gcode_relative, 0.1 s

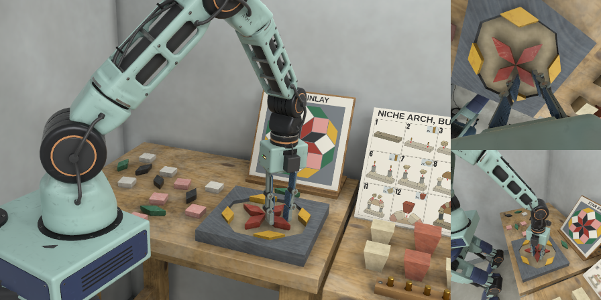R 467 -181 54, 0 0 -100, 83 -55 0, 35. Base. Camera -520 -667 652, 78 51 -37, 55 -83 2

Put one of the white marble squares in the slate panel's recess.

G91 G1 X0.2 Y0.4 Z2.9 A0.0 B0.0 C0.0 S42.9
